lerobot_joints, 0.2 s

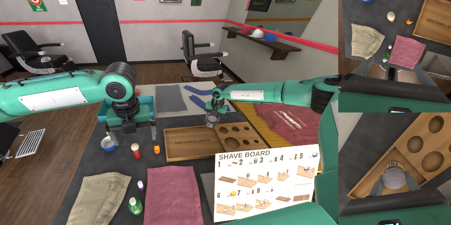R joints 100 49 -123 84 -80 65 -110, 650 -383 133, 0 0 -100, -63 -77 0, 55. L joints 96 26 -80 121 102 -98 96, 422 44 350, 0 0 -100, 0 -100 0, 110. Torso joints 700. Base. Head -11 41. Camera 139 -17 699, 74 -14 -66, -19 -98 0
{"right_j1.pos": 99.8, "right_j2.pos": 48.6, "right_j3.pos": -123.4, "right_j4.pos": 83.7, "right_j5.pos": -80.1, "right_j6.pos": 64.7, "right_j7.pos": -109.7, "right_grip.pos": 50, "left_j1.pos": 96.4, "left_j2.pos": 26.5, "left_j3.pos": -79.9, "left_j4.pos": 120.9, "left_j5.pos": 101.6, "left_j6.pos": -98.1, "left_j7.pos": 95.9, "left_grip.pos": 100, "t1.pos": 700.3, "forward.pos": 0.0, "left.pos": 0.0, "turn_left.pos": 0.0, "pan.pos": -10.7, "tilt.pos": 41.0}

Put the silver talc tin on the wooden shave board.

{"right_j1.pos": 99.1, "right_j2.pos": 52.4, "right_j3.pos": -122.7, "right_j4.pos": 80.8, "right_j5.pos": -79.9, "right_j6.pos": 65.6, "right_j7.pos": -115.9, "right_grip.pos": 41, "left_j1.pos": 96.4, "left_j2.pos": 26.5, "left_j3.pos": -80.0, "left_j4.pos": 120.9, "left_j5.pos": 101.6, "left_j6.pos": -98.1, "left_j7.pos": 95.9, "left_grip.pos": 100, "t1.pos": 700.5, "forward.pos": -0.1, "left.pos": 0.0, "turn_left.pos": 0.0, "pan.pos": -10.7, "tilt.pos": 41.0}
